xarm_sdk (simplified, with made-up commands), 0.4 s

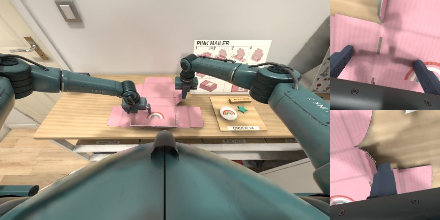R 577 -109 876, 1 -1 -100, -2 -100 1, 0. L 498 144 836, 21 -1 -98, -4 -100 0, 110. Base. Head 0 53. Camera 100 -1 1372, 61 0 -79, 0 -100 0
right.set_servo_cartesian([577.2, -108.7, 876.2, 179.5, -0.7, -1.1])
right.set_gripper_position(0)
left.set_servo_cartesian([497.7, 143.8, 836.4, 180.0, -12.2, -2.2])
left.set_gripper_position(847)
base.move(0.0, 0.0, 0.0)
head.move(-0.1, 52.8)

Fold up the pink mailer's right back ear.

right.set_servo_cartesian([579.6, -48.3, 868.3, 179.9, -0.3, -0.8])
right.set_gripper_position(1)
left.set_servo_cartesian([497.6, 144.2, 822.6, 180.0, -11.9, -2.7])
left.set_gripper_position(850)
base.move(0.0, 0.1, 0.0)
head.move(-0.2, 52.7)
